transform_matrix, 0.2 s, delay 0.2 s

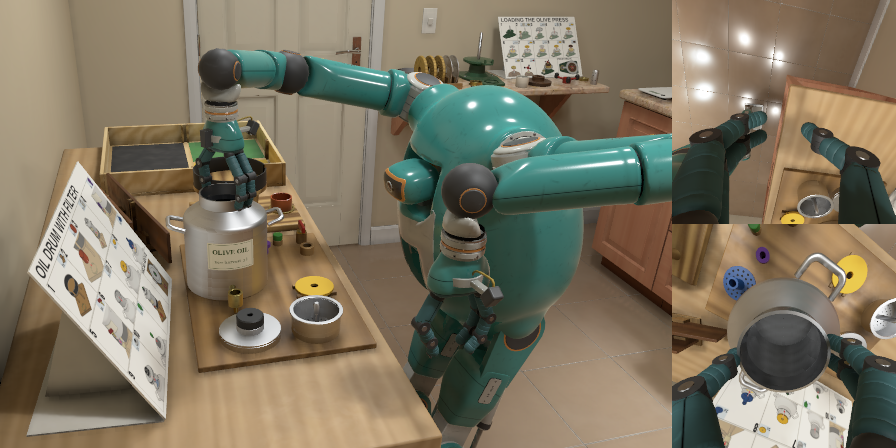R 527 -2 204, 0 0 -100, -55 83 0, 87, tips 0 -53 145, 12 51 147, -12 51 147. L 268 464 140, 0 0 -100, 99 12 0, 37, tips 0 28 146, 12 -27 147, -12 -27 147. Base. Camera 660 1165 683, -27 -87 -42, -96 28 4
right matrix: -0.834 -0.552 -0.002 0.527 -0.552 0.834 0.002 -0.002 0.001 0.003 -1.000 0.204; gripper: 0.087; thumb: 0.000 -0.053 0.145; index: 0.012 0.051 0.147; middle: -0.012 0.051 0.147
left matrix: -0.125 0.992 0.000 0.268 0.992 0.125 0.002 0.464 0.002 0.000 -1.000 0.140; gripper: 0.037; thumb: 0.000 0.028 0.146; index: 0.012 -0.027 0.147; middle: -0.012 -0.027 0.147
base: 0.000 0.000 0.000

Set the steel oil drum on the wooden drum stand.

right matrix: -0.829 -0.559 -0.003 0.526 -0.559 0.829 0.003 -0.001 0.001 0.004 -1.000 0.233; gripper: 0.072; thumb: 0.000 -0.003 0.132; index: 0.012 0.010 0.140; middle: -0.012 0.010 0.140
left gripper: 0.038; index: 0.012 -0.026 0.147; middle: -0.012 -0.026 0.147
